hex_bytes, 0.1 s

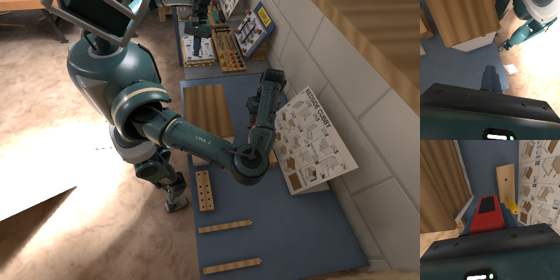R 197 621 488, -1 100 1, 98 1 21, 42. L -57 536 801, -13 94 -32, -92 1 39, 0. Base. Camera 1712, 1 85 53, 100 -1 0

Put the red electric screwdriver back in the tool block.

8558E18248077D780DD08800800800800800800FFE800800800
